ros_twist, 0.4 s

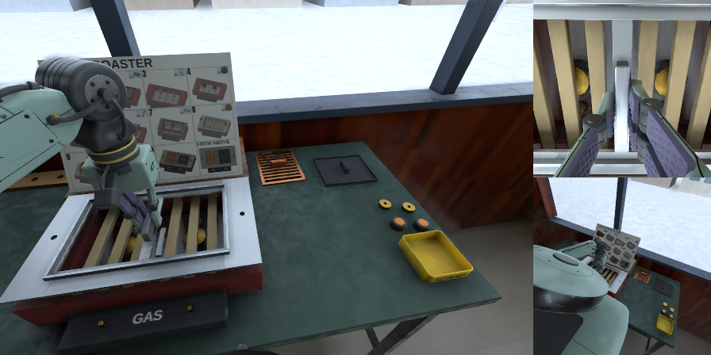R 562 157 125, 0 0 -100, 1 100 0, 12. Base. Camera 240 -14 477, 75 -13 -65, -17 -99 0

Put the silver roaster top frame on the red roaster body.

twist: {linear: {x: -0.002, y: 0.001, z: -0.022}, angular: {x: 0.00, y: 0.00, z: 0.00}}
gripper: {position: 0.000}
cmd_vel: {linear: {x: 0.000, y: 0.000}, angular: {z: 0.000}}
